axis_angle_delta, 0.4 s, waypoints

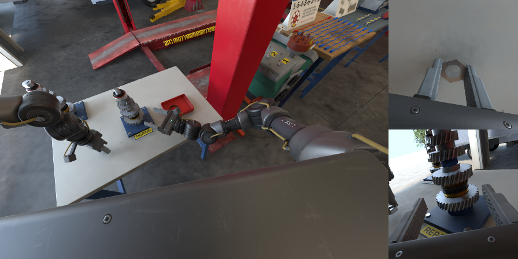R 512 126 100, 50 87 2, 87 -50 0, 79. L 408 365 37, 0 0 -100, 50 86 0, 31. Base. Camera 116 -11 608, 49 -9 -86, -17 -98 0

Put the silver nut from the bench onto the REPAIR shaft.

right position: 0.0 0.0 0.0
left position: 2.7 -2.3 12.6; rotation: -0.30 -0.95 -0.10 0.2; gripper: 0.0
base: 0.0 0.0 0.0
